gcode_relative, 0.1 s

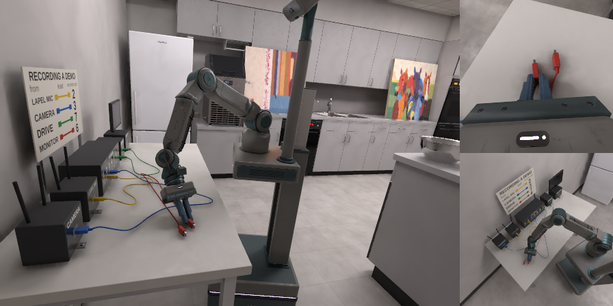R 322 522 17, -44 53 -73, 76 65 2, 10. Base. Camera 212 1207 470, -2 -96 -29, -100 -1 8

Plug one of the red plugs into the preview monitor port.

G91 G1 X-0.2 Y-0.3 Z14.9 A0.0 B0.0 C0.0 S0.4
